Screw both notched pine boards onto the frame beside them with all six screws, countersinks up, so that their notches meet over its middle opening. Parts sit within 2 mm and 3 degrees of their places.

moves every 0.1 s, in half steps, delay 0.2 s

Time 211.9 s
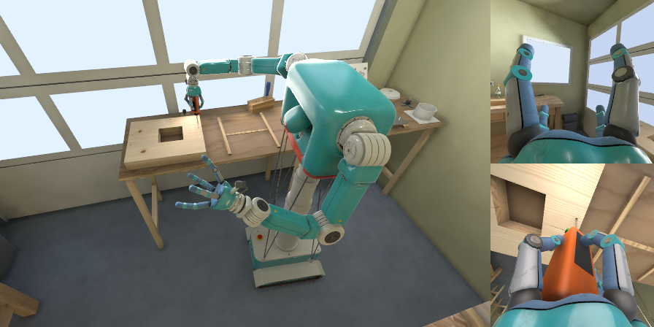C545 R434676541497600498597503477034t500476621i524500620m500524620r476500621e505625563 L467622356415448510547435560126t500573623i573500623m500427623r427500623e577682358

R505540506
hold
R505540504
hold
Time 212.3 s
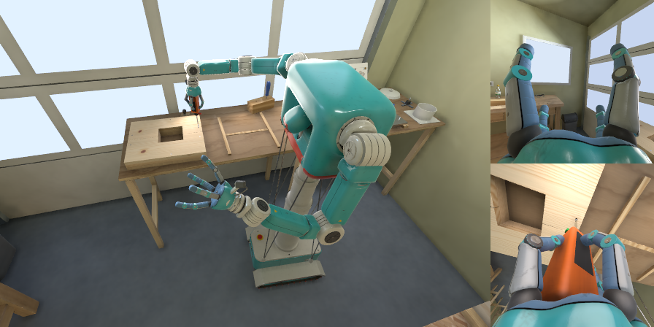C545 R434676541496600498597503477034t500476621i524500620m500524620r476500621e506625564 L467622356415448510547435560126t500573623i573500623m500427623r427500623e577682358

R503540505
R503540505
hold
R505540504
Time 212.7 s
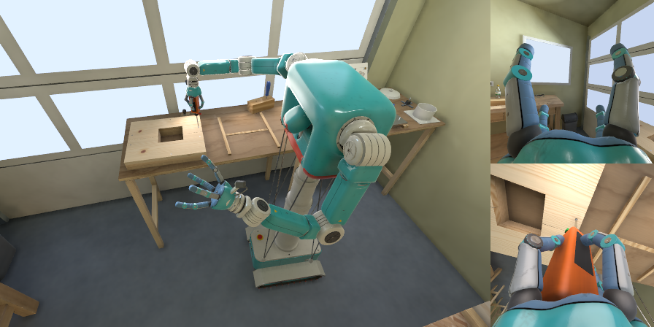C545 R434676541496600498597503477034t500476621i525500620m500524620r476500621e506625563 L467622356415448510547435560126t500573623i573500623m500427623r427500623e577682358

R505540504
hold
hold
hold
